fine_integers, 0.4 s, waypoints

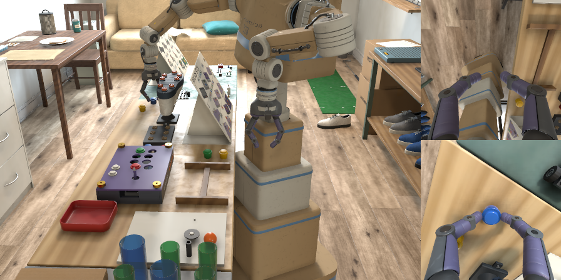R 357 -543 29, 0 0 -100, -100 -3 0, 29, tips 0 -22 146, 0 23 146. L 246 367 163, 0 0 -100, 93 -37 0, 32, tips 0 24 146, 0 -24 147. Base. Camera 847 1433 749, -33 -84 -43, -93 38 -2
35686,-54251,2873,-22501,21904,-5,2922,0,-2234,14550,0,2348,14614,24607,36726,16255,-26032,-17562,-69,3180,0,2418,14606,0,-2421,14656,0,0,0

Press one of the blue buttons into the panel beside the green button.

35714,-54279,3502,-22502,21905,-3,1422,0,-1425,14287,0,1108,14251,24599,36739,16254,-26036,-17566,-78,3219,0,2422,14605,0,-2456,14647,-7,-12,-1
